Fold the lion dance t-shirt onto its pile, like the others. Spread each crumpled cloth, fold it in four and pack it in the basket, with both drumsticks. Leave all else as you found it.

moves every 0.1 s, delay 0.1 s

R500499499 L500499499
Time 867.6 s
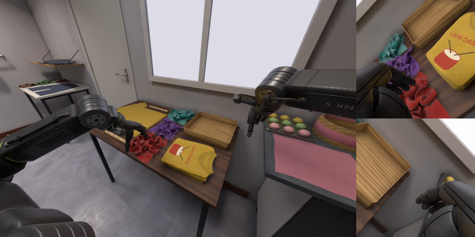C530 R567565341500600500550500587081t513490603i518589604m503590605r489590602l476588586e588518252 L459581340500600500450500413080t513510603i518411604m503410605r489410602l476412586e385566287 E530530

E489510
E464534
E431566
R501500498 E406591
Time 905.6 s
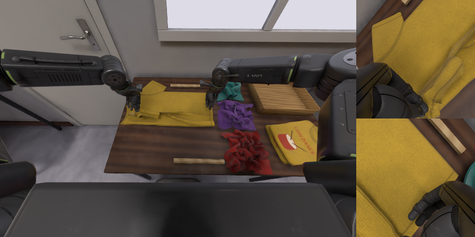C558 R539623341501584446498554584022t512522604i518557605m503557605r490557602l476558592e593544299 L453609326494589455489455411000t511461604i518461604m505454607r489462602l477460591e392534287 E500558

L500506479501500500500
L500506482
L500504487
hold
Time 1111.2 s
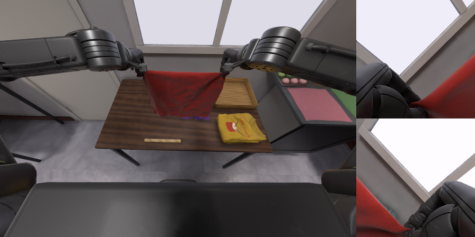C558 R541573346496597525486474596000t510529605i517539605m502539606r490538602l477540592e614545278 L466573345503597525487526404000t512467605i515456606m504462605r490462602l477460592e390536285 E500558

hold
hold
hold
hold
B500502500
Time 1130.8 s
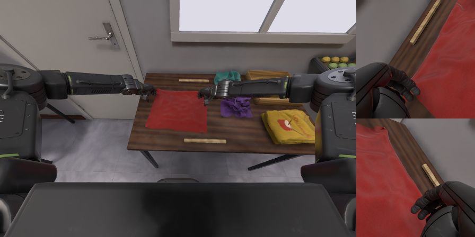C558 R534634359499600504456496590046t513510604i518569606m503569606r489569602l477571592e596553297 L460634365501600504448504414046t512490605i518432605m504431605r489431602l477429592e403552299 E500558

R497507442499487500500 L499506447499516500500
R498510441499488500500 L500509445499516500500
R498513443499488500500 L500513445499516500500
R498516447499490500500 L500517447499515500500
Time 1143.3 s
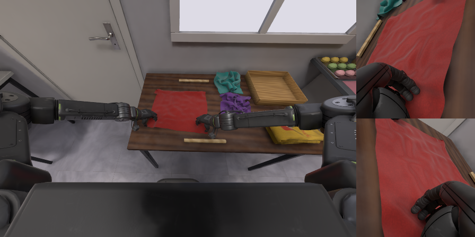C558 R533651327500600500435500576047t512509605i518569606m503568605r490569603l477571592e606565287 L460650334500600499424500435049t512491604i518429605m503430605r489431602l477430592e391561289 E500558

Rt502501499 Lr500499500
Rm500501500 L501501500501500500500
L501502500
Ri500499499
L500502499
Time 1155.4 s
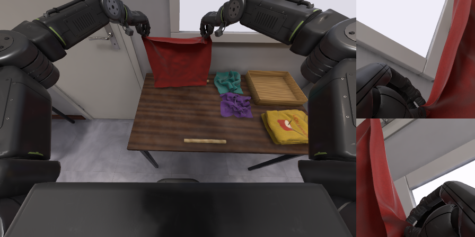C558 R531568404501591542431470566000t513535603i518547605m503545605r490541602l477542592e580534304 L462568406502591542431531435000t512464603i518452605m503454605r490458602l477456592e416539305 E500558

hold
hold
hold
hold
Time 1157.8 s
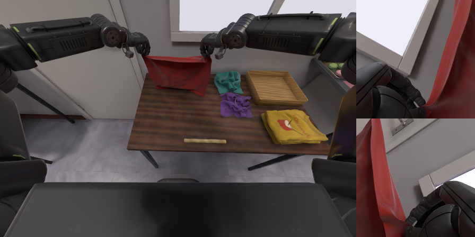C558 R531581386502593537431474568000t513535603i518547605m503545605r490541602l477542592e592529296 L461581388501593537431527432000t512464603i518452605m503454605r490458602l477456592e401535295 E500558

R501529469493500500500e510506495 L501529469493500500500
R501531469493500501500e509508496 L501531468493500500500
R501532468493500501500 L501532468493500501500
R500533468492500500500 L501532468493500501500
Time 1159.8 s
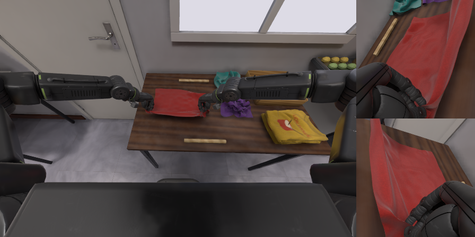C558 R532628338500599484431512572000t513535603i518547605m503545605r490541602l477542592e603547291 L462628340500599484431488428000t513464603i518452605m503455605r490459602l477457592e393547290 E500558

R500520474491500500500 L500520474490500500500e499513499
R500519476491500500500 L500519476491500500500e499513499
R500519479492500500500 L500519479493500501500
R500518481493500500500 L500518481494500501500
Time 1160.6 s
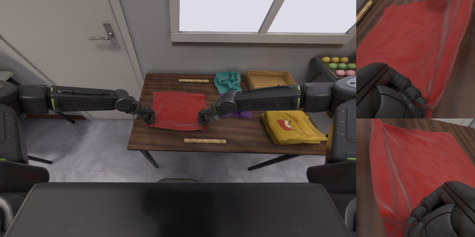C558 R532640324500595467431523569000t513535603i517547605m503545605r490541602l477542592e603554291 L462640326499595467431476431000t513464603i518452605m503455605r490459602l477457592e392554290 E500558

hold
hold
hold
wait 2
R500500500 L500500500
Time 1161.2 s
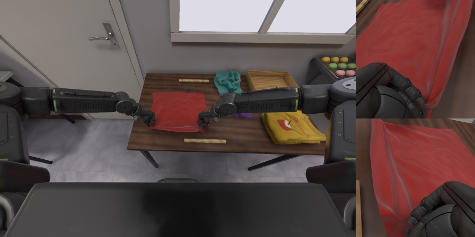C558 R532642323499594466431524568000t513535603i517547605m503545605r490541602l477542592e603555291 L462642325499594466431475432000t513464603i518452605m503455605r490459602l477457592e392555290 E500558

hold
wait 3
R500502499 L500502500
R500505500 L500505500
R500508500 L500508500
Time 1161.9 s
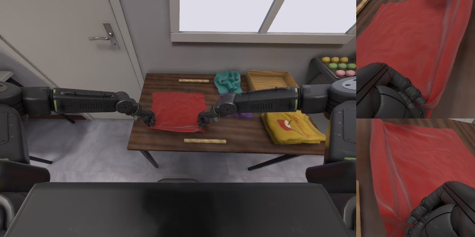C558 R532642323499594466431524568000t513535603i517547605m503545605r490541602l477542592e603555292 L462642325499594466431475432000t513464603i518452605m503455605r490459602l477457592e393555290 E500558

R500510500 L500510500
R500512500 L500512500
R500512500500501501500 L500512500
R499512500 L500512500
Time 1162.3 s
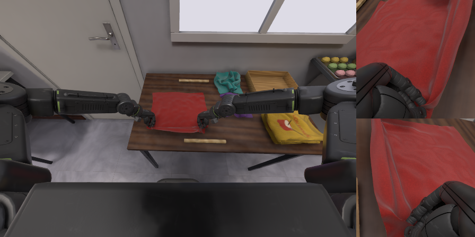C558 R532645324499594466431524568000t513535603i517547605m503545605r490541602l477542592e602556292 L462645326499594466431474432000t513464603i518452605m503455605r490459602l477457592e393557291 E500558

R499510500 L500510500
hold
R500504499i500491497 L500503500
L500501499501501500500
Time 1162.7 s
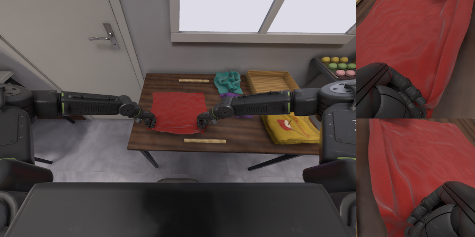C558 R531648324498594466432524569000t513535603i517547605m503545605r490539601l477542592e601559293 L462649326499594466431474432000t513464603i518452605m503455605r490459602l477457592e394559292 E500558

hold
Rm501497499
L500499499500500500500
R500500499500500500500
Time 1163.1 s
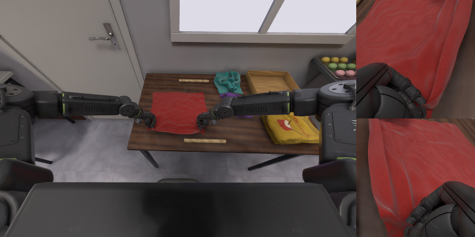C558 R531648324498594466432523569000t513534603i517547605m504544605r490538601l477542592e601559293 L462649326499594466431475432000t513464603i518452605m503455605r490459602l477457592e394559292 E500558

Rt501512496r499502501 L500499500
hold
Rt501512495l500499500
R500499499500500500500t501512495r500501501
Ri500490497m500496498
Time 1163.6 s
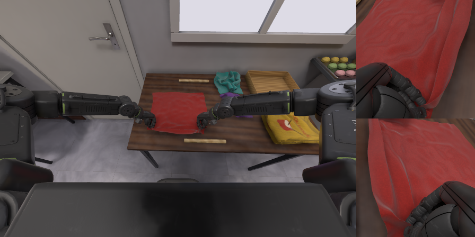C558 R531648325498594467432523569000t513535604i517547605m504544605r490538601l477542592e601559293 L462649326499594466431475432000t513464603i518452605m503455605r490459602l477457592e394559292 E500558

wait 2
Rt501513495
Rt500511496i499493497m500498499r499503501l499501500 Lt501492497i499506498m500502499r500498500l500498500
Rt500498499i499504499m499508500r498513502l498509501 Lt500504500i499496500m500493500r499489501l498491501
Rt499483501i500517500m499517500r499522502l498521501 Lt500520501i499484500m500486500r500481501l499480501
Rt499476501i500521500m500519500r499528501l501527499 Lt500526501i500483500m500483500r500479500l500478500
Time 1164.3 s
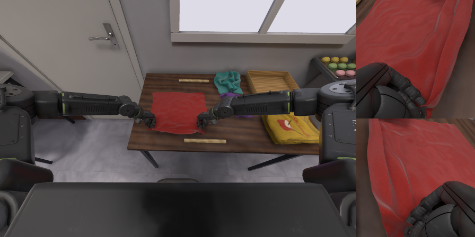C558 R531648325498594467432523569002t513534603i517548605m503549605r489545603l475546593e601558293 L462649326499594466431475432001t513465603i518451605m503451605r489452603l475452593e394559292 E500558

R500500499t499479501i500518500r501518499 Lt500522501i500484500m500487500r501487499
Rm500510500r501510499l502509499 Lt500511500m500489500r500490499l501490499
Rl501503499 Lr500490499l501495499
Rl500501500 Lm500495500r500490500
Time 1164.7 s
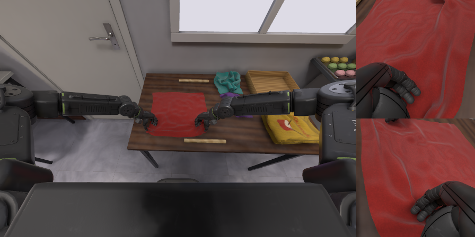C558 R531648325498594466432523569044t512511605i518568605m503567605r489568603l477570592e601559293 L462649326499594466431475432043t513489604i518432605m503435605r490435602l476431592e394559292 E500558

Lm500496500r500492500
Ll500499500
hold
Lm500498501
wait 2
Lr499497501
hold
Lr499498501
Lm500499500
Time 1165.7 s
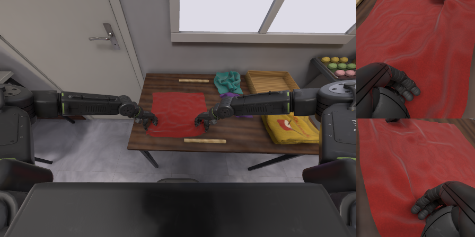C558 R531648325498594467432523569046t512510605i518568605m503569605r489568603l477571592e601559293 L462648326499594466431475432046t513490604i518432605m503431605r490429602l477429592e394559292 E500558

Lr499498501
hold
R500499498500501500500 L500501498500499500500r499499501
R501498497500504499500 L499498498500496501500m500501500
R502496497500507498500e505504495 L498494498501494502500
R503493497501508496500e508502493 L497490499501492503500
R503488498503508496500e507503493 L498485500503492503500r500501500
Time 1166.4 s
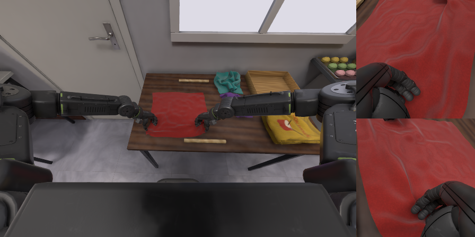C558 R532648324498594466435524572046t512510605i518568605m503569605r489569603l477571592e602559292 L462648326499594467434475429046t513490604i518432605m503431605r489429603l477429592e394559291 E500558

R503484500505506496500 L499482502505494503500r501502499
R503481504508504497500 L501479505507496502500
R503478508510502498500 L502478509510498501500
R503478511512501499500 L503478511512500500500
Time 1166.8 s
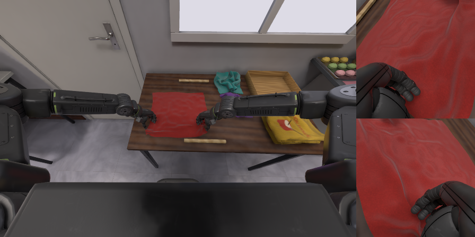C558 R533643325500596472440523577046t512510605i518568605m503569605r489569603l477571592e604559290 L461642327499596472439477424046t513490604i518432605m503431605r490431602l477429592e392556290 E500558

R502478512513500500500 L503480512512500499500
R502482511511500501500 L503483510511500499500
hold
hold
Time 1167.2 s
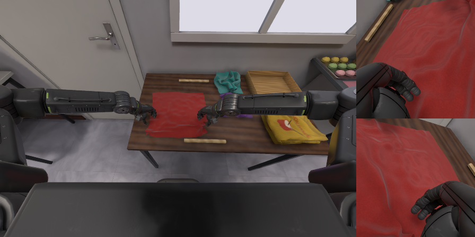C558 R533637329500599484441513579046t512510605i518568605m503569605r489569603l477571592e607557287 L462637331500599484439487422046t513490604i518432605m503431605r490431602l477429592e390555288 E500558

hold
hold
hold
R501499501501502499500 L500499501501498500500
R502499503503504499500 L500499503502496501500
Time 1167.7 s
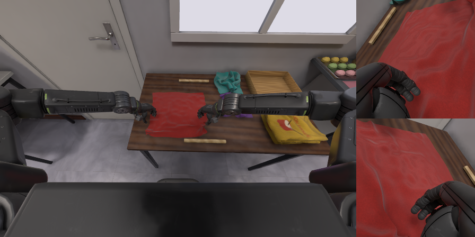C558 R534636330499599485441511580046t512510605i518568605m503569605r489569603l477571592e608557286 L462636332500599486439489421046t513490604i518432605m503431605r490431602l477429592e390555287 E500558

R503500506504507499500 L500500506503493501500
R503501508504509499500 L501501508504490501500
R504501510504511499500 L501501510504488501500
R504501512504513498500 L501501512505487502500
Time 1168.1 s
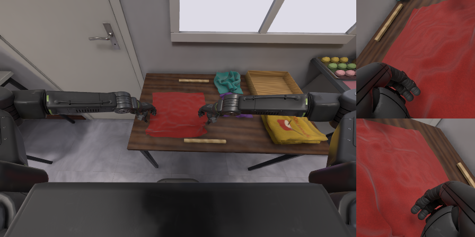C558 R534637332500599489446509584046t512510605i518568605m503569605r489569603l477571592e608558286 L462636334500599488445490417046t513490604i518432605m503431605r490431602l477429592e390556288 E500558

R504502514505514498500 L501502513505486502500
R504503517505515498500 L501503515505485502500e509508508
R504504519505515498500 L501505516505484501500
R505505520505516499500 L501505517504483501500
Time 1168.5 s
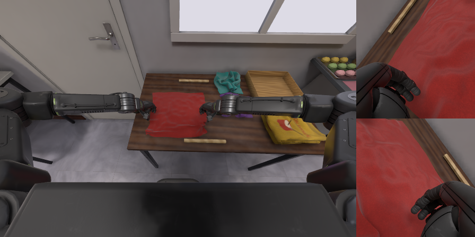C558 R535637336500600492457507590046t512510605i518568605m503569605r489569603l477571592e607561287 L463637338499600492456493410046t513490604i518432605m503431605r490431602l477429592e391559289 E500558

R504506521504516499500 L501507518504483501500
R504507522504516499500e489509509 L501508518504483501500
R504509523504516499500e486510511 L501509519504483501500
R504511523504516500500e485511511 L501512518504483500500
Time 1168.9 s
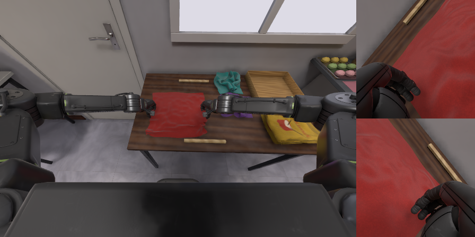C558 R537639342501600496473504596046t512510605i518568605m503569605r489569603l477571592e605564289 L463639344499600496473496404046t513490604i518432605m503431605r490431602l477429592e395563292 E500558

R503516522503514500500 L501516517503485500500
R503520518503512500500 L501521514503488500500
R502523512502508500500 L500523510502492500500
R501522506 L500522505
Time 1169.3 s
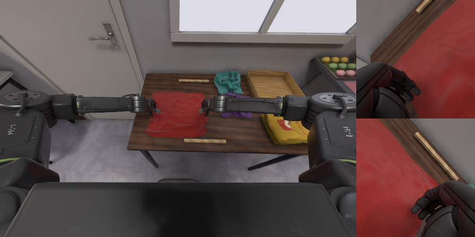C558 R538644350500600499490501599046t512510605i518569605m503569605r489569603l477571592e600567291 L463644350500600499490499400046t513490604i518432605m503431605r490431602l477429592e399567294 E500558

R500516502 L500516501
L500509500
hold
hold
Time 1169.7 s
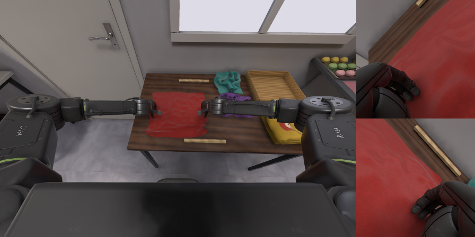C558 R538649351500600500492500600046t512510605i518569605m503569605r489569603l477571592e598571292 L463649351500600500493500400046t513490604i518432605m503431605r490431602l477429592e402571295 E500558

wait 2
R501500499 L500500499
R501501499 L500501499
R500502499 L500503499
R500502499 L500503499
R500502499 L500504499
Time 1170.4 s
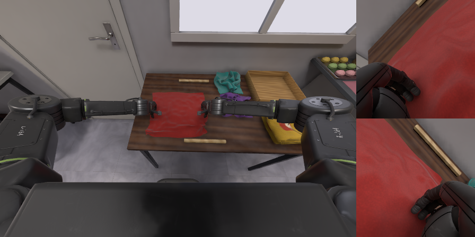C558 R538650351500600500492500600046t512510605i518568605m503569605r489569603l477571592e598572292 L463650351500600500493500400046t513490604i518432605m503431605r490431602l477429592e402572295 E500558

L500504499
R500501499 L500504499
R500501499 L500504498
hold
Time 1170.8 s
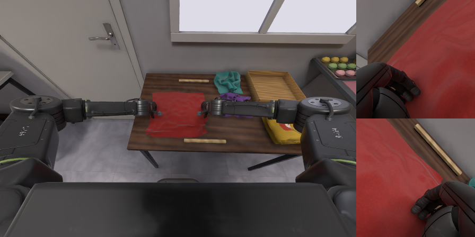C558 R538651351500600500492500600046t512510605i518568605m503569605r489569603l477571592e598572292 L463651351500600500493500400045t513490604i518432605m503432605r490431602l477429592e402572295 E500558

Li500499500
hold
Lt500500501
hold
Rt501500500
Lm500499501
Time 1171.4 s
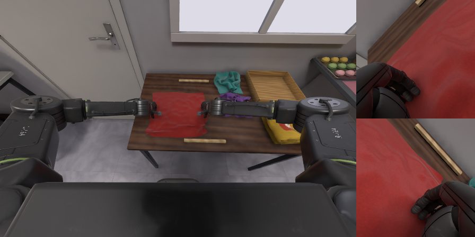C558 R538651351500600500492500600046t512510605i518568605m503569605r489569603l477571592e598572293 L463651351500600500493500400046t512490605i517431605m503431605r490431602l477429592e402572295 E500558

R499501500
R499502500499500501500 L499503499499500500500
Lt501501500
Rt501501500
R500502499m501500500
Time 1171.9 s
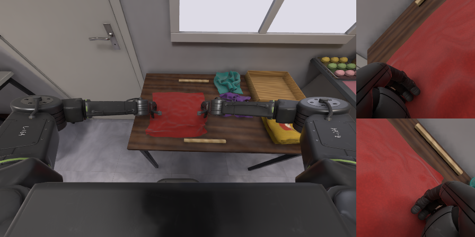C558 R538651352500600500492500600047t512509605i517568605m503568605r489569603l477571592e598572293 L463651351500600500493500400046t512490605i517431605m503431605r490431602l477429592e402572295 E500558

hold
Rm501500501
hold
Lt501500499
R500503499m500501501
Rt500501500
R500503499499500500500 Lt499500500
Lm501499501
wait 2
Rt500506500i500494500m500495500r500494500l500495500 Lt500494500i500506500m500505500r500506500l500506500
R499503500t500511500i500489500m500489500r500489500l500489500 L500503499t500488500i500511500m499511500r500511500l500511500
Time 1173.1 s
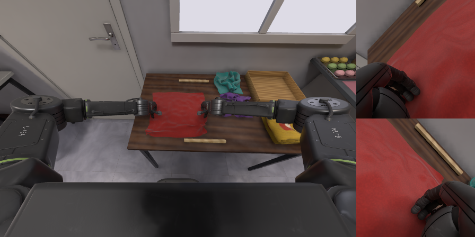C558 R538651352500600500492500600046t513510604i517568605m504568605r489568603l477571592e598572293 L463651352500600500493500400046t512490604i518431605m504432605r490431602l477429592e402572295 E500558

Rt500512500i500488500m500488500r500488500l500489500 Lt500488500i500512500m499512500r500512500l500512500
R500502501t500511500i500488500m500488500r500489499l500489500 L500503499t500490500i500512500m500512500r500512500l500511500
Rt500511500i500495500m500495500l500495500 L500503500t500498500i500503500m500501500r500505500l500504500
R500503501t500504500i500495500m500495500l500495500 Lt501486496i500508498m500503499r500504500l500504500
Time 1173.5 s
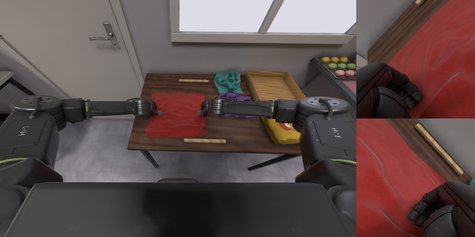C558 R538651352500600499492501600022t512520605i517555605m504555605r489554602l477557592e597572293 L463651352500600500493500400021t512478604i517443605m503445605r490445602l477443592e402572295 E500558

R500503501t500505500 L500504500t503475491i500514496m500506498r500503500l500504500
Rt501506498i500496499r500495500l500494500 L500503500t503474489i500515495m500508497
R500502501t502518494i500491497m500496498r500494500l500494500 L500502501t502483492i499511496m500507498r500503500l500503500
R500502501t503524491i500488496m500494498 L500502501t501491496i499508497m500505499r500504500l500503500
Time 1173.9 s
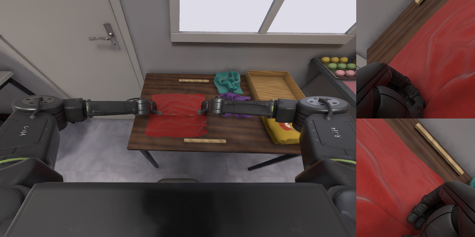C558 R538651352500600499492501600013t513526604i517551605m504551605r489550602l477552592e597572293 L463651352500600499493499400000t514458598i518453603m503451602r490449602l476448592e403572295 E500558

R500501501t502516494i500491497r500497500 Lt501495498i499507498m500502500
R500501501t501508497i499495498m500498500 L500503500t502496500i500506499m500501501r500503500l500503500
R500502501t501504499i499495499r500498500l500498500 L500503500t501499501i500504500r500503500l500503500
Rt500501500i499497499 Lt501502502i500503500m500500501l500503500
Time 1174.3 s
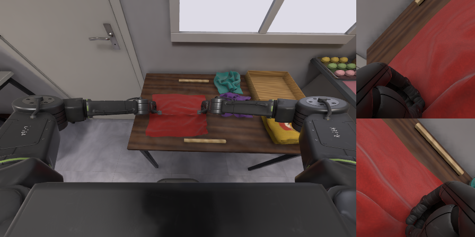C558 R538651353500600499492501600000t513536601i518548604m504548604r489546602l477548592e597572293 L463651353500600499493499400000t513459599i517454603m503453603r490453602l476451592e403572296 E500558

R500503500t500498501i500498500m500500501 Lt501503502i500501500m500500501r500503500l501503500
Rt500497502r500499500l500499500 Lt501504502i500500501
Rt500497502i500500501m500501501l500499500 Lt501504502i500499501m500499501
Rt500497502r500499500 Lt500504501i500498501r500501500l500501500
Rr500498500l500498500 Lt500503501
Rt500497501m500500501 Lt500504501i500497501m500498501r500501500l500501500
Rr500498500l500498500
hold
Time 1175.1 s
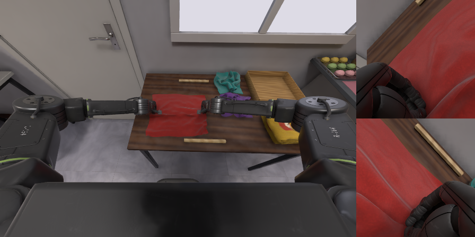C558 R538651353499600499492501600000t513534603i517546605m504547605r489543602l477545592e597572293 L463651353500600500493500400000t512465602i517456603m503454604r490457602l477455592e403572296 E500558

Lt500504502
Rt500497501 Li500496502
Ri500501500 Lt500505502
Rt500496501
Lm500499501
R501499499 L500499499
R501494499 L500494499500499500500
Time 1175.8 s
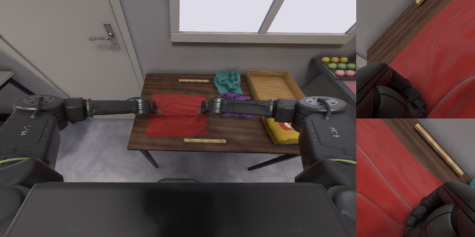C558 R538651353500600499492501600000t513533603i517546605m504547605r489542602l477544592e597572293 L463651353500600500493500400000t512465603i517456604m503454604r490457602l477455592e403572296 E500558

R501489500 L501489499t500504501i501497501r500501500l500501500
R500485500501501499500 L501486499
R500487499t500498501i500504501m500503500r500506500l500504500 L501487499t500502500i500498500m500497500r500495500l499497500
Rt500497501i500505501m500504500r500510500l500510500 Lt500503500i500496500m500495500r500490500l500491500
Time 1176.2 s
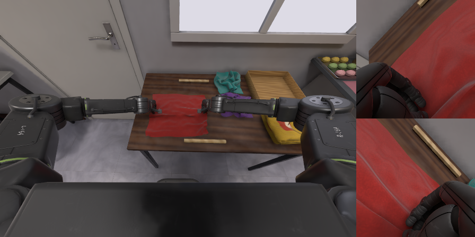C558 R538648353500600499492501600004t513530604i517547605m504547605r489542602l477544592e598571292 L464648352500600499494499400004t512470604i518452605m503453605r490458602l477456592e402571295 E500558

R500496499500500500500t500497500l500509500 Lr500491500l500491500
Rl500505500 Ll501495500
Rm500501500l500502500 Ll500497500
Ll500499500
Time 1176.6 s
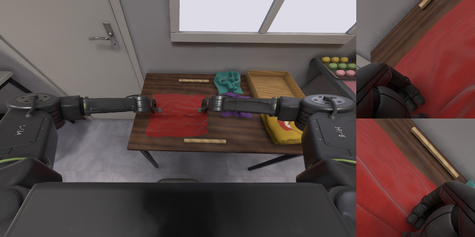C558 R538647353500600500493500600012t513527604i517552606m504551605r489552602l477553592e598570292 L464647352500600499494499400011t512472604i518449605m503448605r490448602l477447592e402570295 E500558

R500499499t500498500i500502500m500503500r500502500l500503500 L500499499t500504500i500497500m500497500r500497500l500496500
R500497498501501500500t500492500i500508500m500508500r500508500l500507500 L500497498501499500500t500509500i500491500m500492500r500491500l500492500
R500495498t500487500i500513500m500513500r500512500l499512500 L500495497t500514500i500486500m500487500r500490500l500487500
R500493497501502500500t500487500i500512500m500512500l500511500 L499493496502498500500t500512500i500488500m500488500r500491500l500489500
R499493496502502500500r500508500l500509500 L499492495502498500500r500492500l500493500
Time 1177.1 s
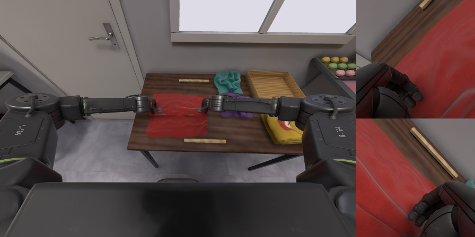C558 R538646353500600500493500600026t513520604i517559606m504559605r489559602l477560592e598570292 L464646352500600500494500400027t512480604i518440605m503441605r490441602l477439592e402570295 E500558

R499494494 L499493493502498500500
R499495493501502500500 L499495492501498500500
R498497493 L499497491
R498498493 L499499491
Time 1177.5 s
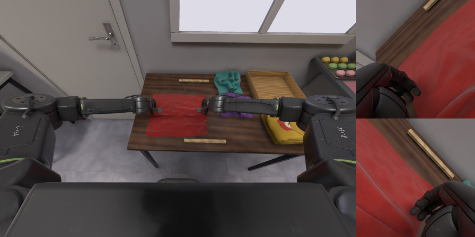C558 R538644352500600502495498600042t513512604i517566606m504566605r489567602l477569592e599570292 L463644351500600502496502400041t512487604i518433605m503433605r490433602l477432592e400570294 E500558

R497500493 L498500492
R498501494 L498501492
R498501495
hold
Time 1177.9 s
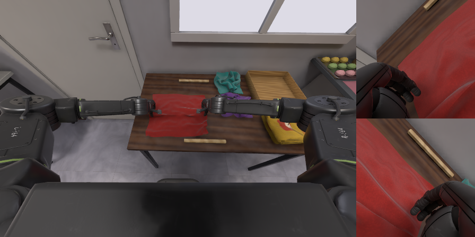C558 R537644350500600502496498600042t513512604i517566606m504566605r489567602l477569592e599570291 L463644349500600502497502400042t512488604i518433605m503433605r490433602l477432592e399570293 E500558

hold
hold
R500501499t500498500i500503500m500502500r500502500l500502500 L500502499t501503500i500497500m500498500r500497500l500497500
R500504499t500493500i500508500m500508500r500508500l500505500 L500504499t501508500i500492500m500492500r500492500l500492499
R500507499t500493500l500505500 L500507499
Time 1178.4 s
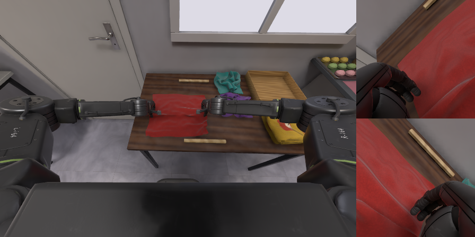C558 R537645349500600501496499600042t513512604i517566606m504566605r489567602l477569592e599571291 L463645348500600502497502400042t512488604i518433605m503433605r490433602l477432592e399570293 E500558

R499509499 L500509499499500500500
R499510499t500497500l500503499 L499510500
R499510499499500501500 L499510500
R499509499 L499509500
